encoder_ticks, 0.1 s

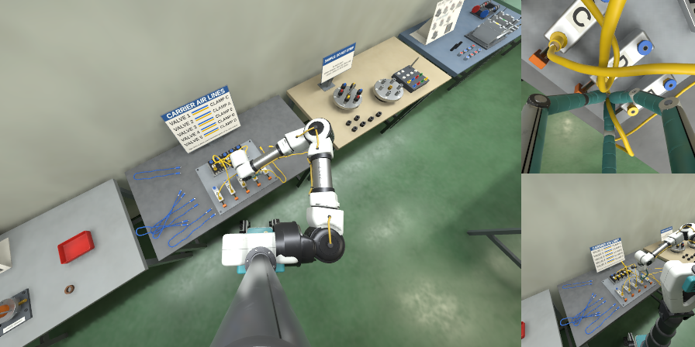R joints 97 10 -121 119 80 -75 150, 424 16 104, 10 -22 -97, 75 -62 22, 2, tips 0 -10 199, 5 5 199, -4 4 199. Torso joints 501. Base. Head -2 69. Camera 32 -7 1140, 36 -1 -93, -4 -100 0
3155,2160,673,3403,2963,1195,3758,2,0,-10,199,5,5,199,-4,4,199,501,0,0,2048,2024,2830

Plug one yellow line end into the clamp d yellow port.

3145,2158,665,3395,2952,1199,3759,18,0,7,193,-16,-10,189,18,-10,187,501,0,0,2048,2024,2830
